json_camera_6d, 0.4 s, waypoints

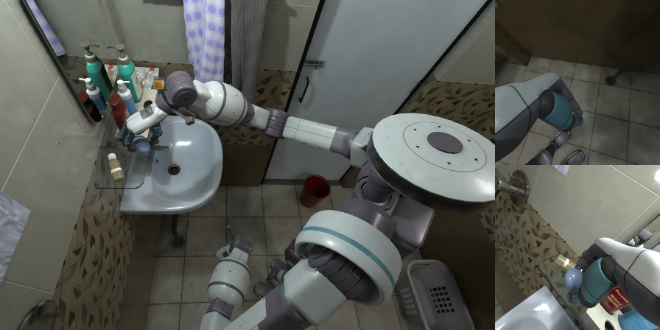R -365 -69 915, -34 56 75, -83 19 -52, 44, tips 22 23 153, 30 86 154, 5 89 154. L -90 418 1354, 16 5 99, 74 -66 -9, 0, tips 20 -48 153, 25 -64 155, 9 -55 85. Base. Camera 2008, 11 -53 -84
{"right": {"position": [-0.365, -0.069, 0.915], "rotation": [0.437, 0.804, -0.404, -0.831, 0.190, -0.523], "gripper": 0.044, "thumb": [0.022, 0.023, 0.153], "index": [0.030, 0.086, 0.154], "middle": [0.005, 0.089, 0.154]}, "left": {"position": [-0.090, 0.418, 1.354], "rotation": [-0.649, -0.747, 0.144, 0.743, -0.663, -0.090], "gripper": 0.000, "thumb": [0.020, -0.048, 0.153], "index": [0.025, -0.064, 0.155], "middle": [0.009, -0.055, 0.085]}, "base": [0.000, 0.000, 0.000]}

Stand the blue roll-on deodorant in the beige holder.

{"right": {"position": [-0.347, -0.096, 0.913], "rotation": [0.206, 0.726, -0.656, -0.827, -0.229, -0.514], "gripper": 0.029, "thumb": [0.024, 0.050, 0.147], "index": [0.029, 0.068, 0.149], "middle": [0.006, 0.080, 0.151]}, "left": {"position": [-0.090, 0.418, 1.354], "rotation": [-0.649, -0.747, 0.143, 0.743, -0.663, -0.089], "gripper": 0.000, "thumb": [0.022, -0.050, 0.152], "index": [0.026, -0.063, 0.155], "middle": [0.009, -0.055, 0.085]}, "base": [0.000, 0.000, 0.000]}
